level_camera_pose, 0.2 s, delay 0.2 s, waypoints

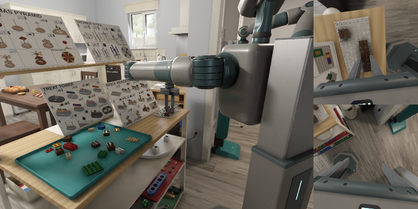R 582 154 1258, 0 100 0, 91 0 42, 128. L 88 420 1210, 0 100 0, 89 0 -46, 31. Base. Camera 458, 0 30 95, 100 1 0
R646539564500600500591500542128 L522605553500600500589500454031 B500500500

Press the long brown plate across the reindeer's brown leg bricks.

R646538564500600500591500542128 L522605553500600500589500454000 B500500499
